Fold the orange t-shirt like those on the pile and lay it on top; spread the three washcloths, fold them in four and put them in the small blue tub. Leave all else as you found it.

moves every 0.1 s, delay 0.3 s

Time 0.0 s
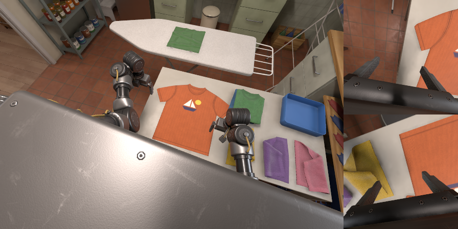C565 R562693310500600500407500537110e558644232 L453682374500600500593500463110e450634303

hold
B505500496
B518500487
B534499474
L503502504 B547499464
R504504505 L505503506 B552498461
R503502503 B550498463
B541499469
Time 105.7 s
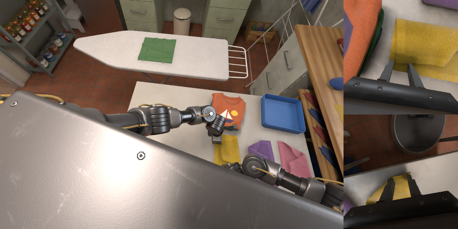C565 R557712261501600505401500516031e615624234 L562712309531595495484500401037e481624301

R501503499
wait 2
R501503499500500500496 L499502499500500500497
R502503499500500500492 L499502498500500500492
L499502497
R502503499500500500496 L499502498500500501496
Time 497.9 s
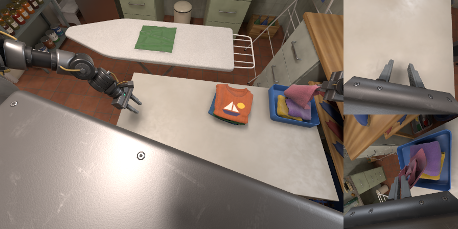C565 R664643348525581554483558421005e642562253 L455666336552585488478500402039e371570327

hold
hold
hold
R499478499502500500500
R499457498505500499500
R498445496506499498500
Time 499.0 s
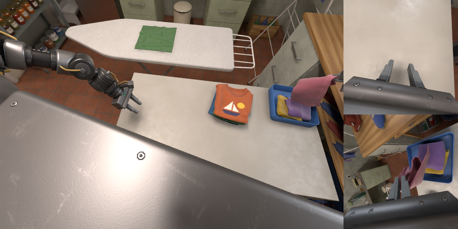C565 R663621347526575560485565425005e646554246 L455666336552585488478500402039e372570328

R491460487505498501500
R488461484504497503500
R485462480503497504500
R481465477503496504500
R478472475504496504500e504493469
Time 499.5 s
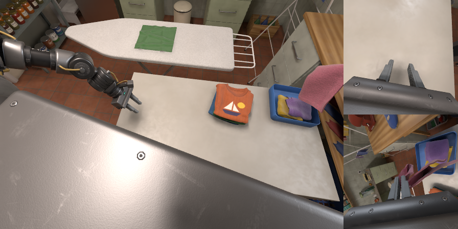C565 R660599341525570567487571431005e649544235 L455666336552585488478500402039e371570327

R476481474503496504500e503495470
R472491474501495503500e502498475
R467498473499494502500e501500480
R461500474499493501500
R455501473498492501500
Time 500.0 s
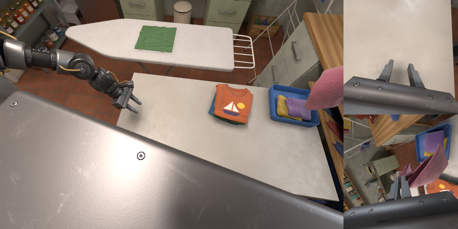C565 R649585329516567573486574434005e651541220 L455666336552585488478500402039e372570327

R451501473498492500500
R448502473498492500500
R446502477498492500500
R445502483498492501500
R447502491498493501500e497485527
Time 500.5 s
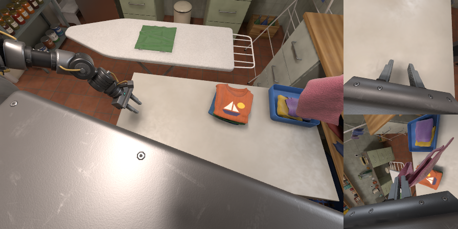C565 R624585314506569572495573431005e652540211 L455666336552585488478500402039e371570327

R451502498498493501500e495481533
R463502502e494477529
R475502503498497501500e491470520
R483501503e486455513
R486500502e480444510
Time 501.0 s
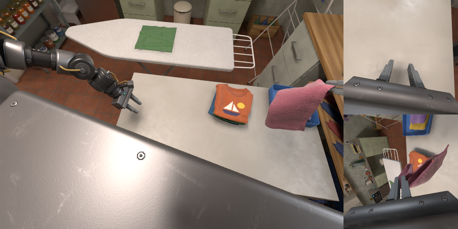C565 R599586309497571571502571429005e650533224 L455666336552585488478500402039e372570327

R488500502499500501500e475441510
R487501502498500501500e470443514
R486501503497500501500e465447518
R475502506496500501500e455449534
R460503510495500501500e443453550
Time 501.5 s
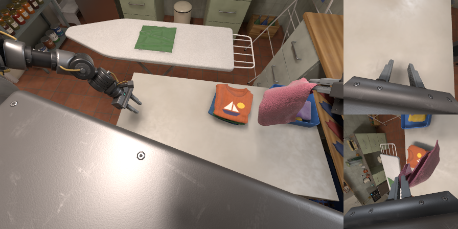C565 R592587311495572569502570428005e642512229 L455666336552585488478500402039e371570327

R448505512495500502500e439465558
R445506513495500502500e450484554
R447506514495499502500e462499548
R451506513495499503500e469508543
R455506512495499503500e474512539
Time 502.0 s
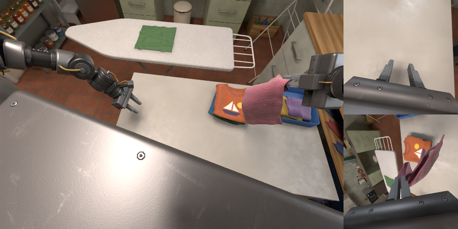C565 R574588316494577564500564423005e617487249 L455666336552585488478500402039e372570327

R458505512496500503500e474510533
R460504514495503504500e469506527
R463504516495506505500e468502522
R465504518495507506500e470503519
R469504520495507507500e475506518
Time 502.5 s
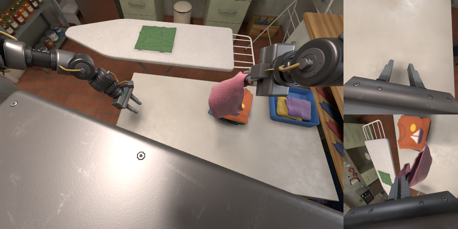C565 R549591323490581557498557418005e600489271 L455666336552585488478500402039e371570327

R473504523494508507500
R475504524494508507500
R477504526495508507500
R480503525495507506500
R487502517497505504500
